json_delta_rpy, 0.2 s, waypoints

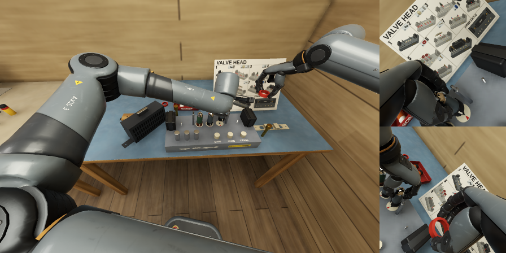R 625 -205 1060, 0 0 -100, 78 63 0, 33, tips 16 21 123, 26 71 124, 6 70 125, -14 43 56. L 612 -60 943, 1 0 -100, -100 10 -1, 21, tips 17 -27 123, 25 -65 124, 6 -65 125, -14 -43 57. Camera 127 14 1356, 65 12 -75, 19 -98 0

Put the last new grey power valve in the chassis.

{"right": {"position": {"x": 0.1, "y": 0.1, "z": -0.1}, "grip": 0.19, "thumb": {"thumb_x": 2.1, "thumb_y": 19.9, "thumb_z": -4.2}, "index": {"index_x": 0.0, "index_y": -9.1, "index_z": -2.0}, "middle": {"middle_x": 0.0, "middle_y": -9.4, "middle_z": -3.0}, "ring": {"ring_x": 0.1, "ring_y": 0.0, "ring_z": -0.1}}, "left": {"position": {"x": 0.0, "y": 0.9, "z": -1.7}, "grip": 0.06, "thumb": {"thumb_x": 1.1, "thumb_y": -13.9, "thumb_z": -3.7}, "index": {"index_x": -0.5, "index_y": 6.6, "index_z": -1.7}, "middle": {"middle_x": 0.0, "middle_y": 8.0, "middle_z": -3.1}, "ring": {"ring_x": 0.1, "ring_y": 0.3, "ring_z": 0.3}}}
